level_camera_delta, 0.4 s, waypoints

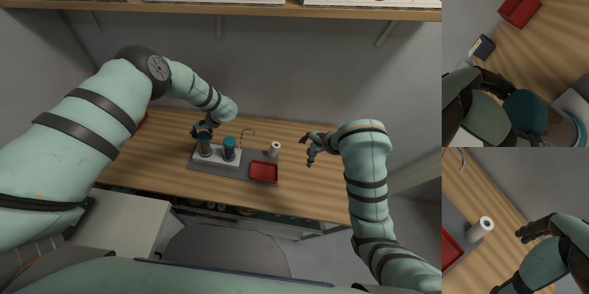R 289 414 296, 0 100 0, 10 0 99, 81, tips 13 -10 103, 18 89 104, 3 90 105. L -83 497 445, -1 100 0, 98 1 -20, 56, tips 13 -5 105, 18 -74 105, 3 -73 105. Base. Head 6 50. Camera 667, 0 79 61, 100 1 0

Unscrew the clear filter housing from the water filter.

R499500500 L500500499500597499513t500506500i500494500m500495500 B500500500
